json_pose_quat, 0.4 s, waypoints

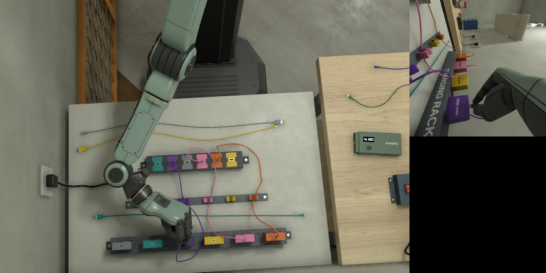R 718 -115 968, 81 17 -56, 10 90 42, 0, tips 13 48 148, 22 66 151, 8 53 80, -13 50 71. Base. Camera 686 -52 2269, -20 1 -98, 5 100 0
{"arm": {"position": [0.718, -0.115, 0.968], "rotation": [0.436, 0.143, 0.872, 0.171], "gripper": 0.000, "thumb": [0.013, 0.048, 0.148], "index": [0.022, 0.066, 0.151], "middle": [0.008, 0.053, 0.080], "ring": [-0.013, 0.050, 0.071]}, "base": [0.000, 0.000, 0.000]}

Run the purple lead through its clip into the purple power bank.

{"arm": {"position": [0.719, -0.114, 0.968], "rotation": [0.435, 0.143, 0.872, 0.171], "thumb": [0.020, 0.053, 0.147], "index": [0.023, 0.059, 0.149], "middle": [0.008, 0.053, 0.082], "ring": [-0.013, 0.050, 0.073]}}
